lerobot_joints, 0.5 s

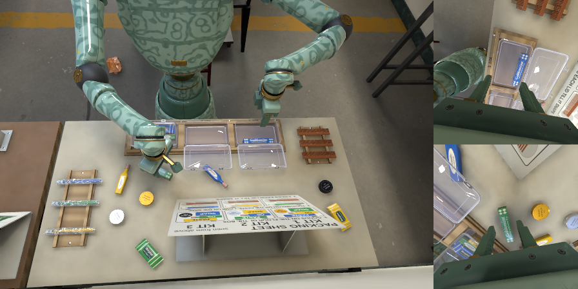R joints 64 5 -55 65 90 -124 -153, 552 -60 73, 0 0 -100, 88 -47 0, 46. L joints 64 63 -65 122 113 -114 3, 392 286 129, 1 -1 -100, 100 0 1, 60. Torso joints 353. Base. Camera 876 56 883, -44 8 -89, 6 100 6
{"right_j1.pos": 63.9, "right_j2.pos": 5.4, "right_j3.pos": -54.8, "right_j4.pos": 64.6, "right_j5.pos": 90.5, "right_j6.pos": -124.4, "right_j7.pos": -153.4, "right_grip.pos": 42, "left_j1.pos": 63.9, "left_j2.pos": 63.3, "left_j3.pos": -65.0, "left_j4.pos": 122.3, "left_j5.pos": 113.4, "left_j6.pos": -113.9, "left_j7.pos": 3.1, "left_grip.pos": 55, "t1.pos": 352.7, "forward.pos": 0.0, "left.pos": 0.0, "turn_left.pos": 0.0}

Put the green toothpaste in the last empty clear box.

{"right_j1.pos": 61.4, "right_j2.pos": 4.5, "right_j3.pos": -55.5, "right_j4.pos": 61.7, "right_j5.pos": 84.9, "right_j6.pos": -118.2, "right_j7.pos": -158.2, "right_grip.pos": 42, "left_j1.pos": 63.9, "left_j2.pos": 63.3, "left_j3.pos": -65.0, "left_j4.pos": 122.3, "left_j5.pos": 113.4, "left_j6.pos": -113.9, "left_j7.pos": 3.1, "left_grip.pos": 55, "t1.pos": 352.7, "forward.pos": 0.1, "left.pos": 0.0, "turn_left.pos": 0.0}
